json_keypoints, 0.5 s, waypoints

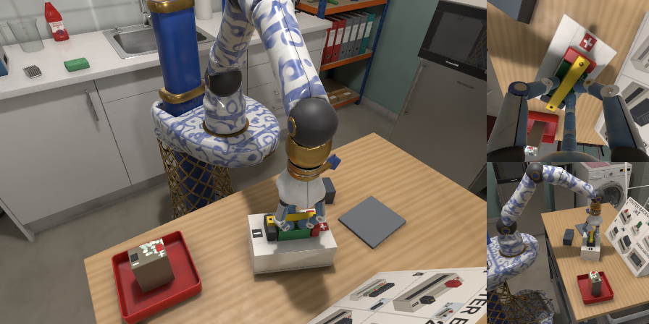R 496 -210 127, -3 5 -100, 78 -63 -5, 22, tips 0 -24 145, 12 12 143, -12 12 143. Camera 686 -561 623, -52 54 -66, 72 69 0
{"arm": {"points": [499.1, -215.1, 246.5, 479.2, -196.4, 127.8, 512.0, -222.6, 125.6], "thumb": [0.0, -23.6, 145.4], "index": [11.6, 12.1, 143.2], "middle": [-11.6, 12.0, 142.9]}}

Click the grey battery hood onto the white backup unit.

{"arm": {"points": [464.9, -161.5, 284.5, 451.9, -137.2, 162.8, 505.0, -180.1, 167.9], "thumb": [0.0, -34.4, 146.5], "index": [29.7, 16.9, 146.9], "middle": [-29.3, 17.7, 146.6]}}
